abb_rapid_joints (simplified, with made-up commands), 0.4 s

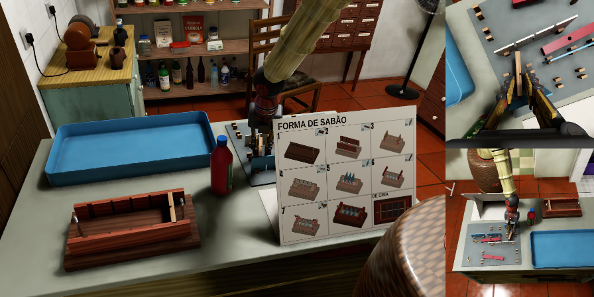R joints -7 24 56 70 -27 21 -115, 655 32 59, 22 -14 -97, -55 -84 0, 25. Torso joints 265. Base. Camera -14 502 678, 71 -35 -61, -44 -90 1
MoveAbsJ [-7.1,23.5,55.7,70.0,-27.3,21.0,-115.0], v10, fine, tool0;
g_MoveTo 25.0;
Set_torso [264.6];
Set_base [0.0,0.0,0.0];

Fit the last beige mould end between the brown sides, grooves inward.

MoveAbsJ [-7.1,24.3,56.1,69.4,-28.1,20.4,-114.4], v20, fine, tool0;
Set_base [0.1,-0.1,0.0];
